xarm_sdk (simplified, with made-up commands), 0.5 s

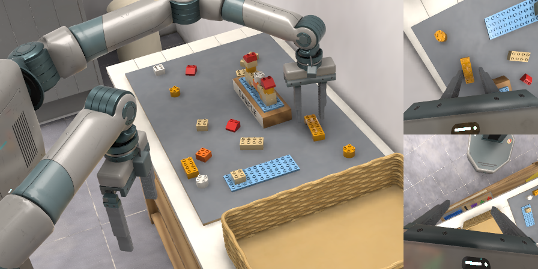R 494 -168 1039, 0 0 -100, 0 100 0, 128. L 717 491 809, -1 -1 -100, -93 -37 1, 50. Base. Camera 967 -985 1931, -29 74 -61, 95 27 -13
right.set_servo_cartesian([494.3, -168.3, 1038.8, -179.9, -0.1, 179.9])
right.set_gripper_position(850)
left.set_servo_cartesian([716.6, 491.1, 809.1, 179.2, -0.3, -68.3])
left.set_gripper_position(335)
base.move(0.0, 0.0, 0.0)

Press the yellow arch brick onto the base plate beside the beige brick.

right.set_servo_cartesian([494.2, -168.6, 1038.7, -180.0, -0.1, 179.9])
left.set_servo_cartesian([725.2, 501.9, 793.7, 179.7, 0.1, -65.5])
